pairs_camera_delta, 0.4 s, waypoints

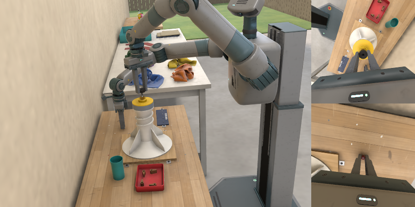R -193 132 1841, 8 91 40, -5 -40 91, 15. L -68 -67 1499, 8 91 40, -81 30 -51, 32. Base. Camera 869, -8 -91 -41

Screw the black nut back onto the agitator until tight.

R: position x=-1 y=-35 z=-15 rotation rx=+0.0 ry=+0.0 rz=+0.1 grip=-15 | L: position x=+2 y=+13 z=+6 grip=-32 | base forward=+0 left=+0 turn_left=+0.0
